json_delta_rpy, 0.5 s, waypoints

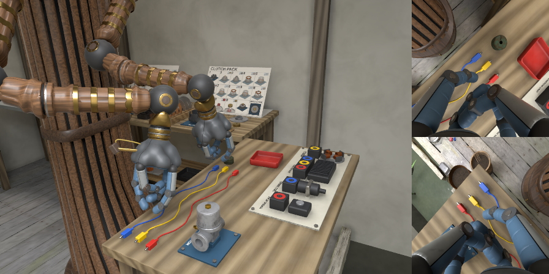R 497 -308 875, 0 -33 -94, 1 94 -33, 0, tips 0 33 117, 20 0 179, 0 -7 151, -20 0 179. L 501 48 878, -2 34 -94, -6 94 34, 0, tips 0 -33 117, 20 0 179, 0 7 151, -20 0 179. Base. Camera 1027 -839 1323, -51 79 -34, 85 53 -5

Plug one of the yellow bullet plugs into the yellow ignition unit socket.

{"right": {"position": {"x": 2.0, "y": -15.2, "z": -23.7}, "rotation": {"roll": -5.2, "pitch": 0.1, "yaw": 0.5}, "thumb": {"thumb_x": 0.0, "thumb_y": 1.3, "thumb_z": 4.2}, "index": {"index_x": -0.3, "index_y": 0.0, "index_z": -0.1}, "middle": {"middle_x": 0.0, "middle_y": -11.8, "middle_z": -10.4}, "ring": {"ring_x": 0.3, "ring_y": 0.0, "ring_z": -0.1}}, "left": {"position": {"x": 0.1, "y": 0.0, "z": 0.0}, "thumb": {"thumb_x": 0.0, "thumb_y": -1.1, "thumb_z": 5.2}, "index": {"index_x": -0.6, "index_y": 0.0, "index_z": 0.3}, "middle": {"middle_x": 0.1, "middle_y": 11.1, "middle_z": -10.1}, "ring": {"ring_x": 0.6, "ring_y": 0.0, "ring_z": 0.3}}}
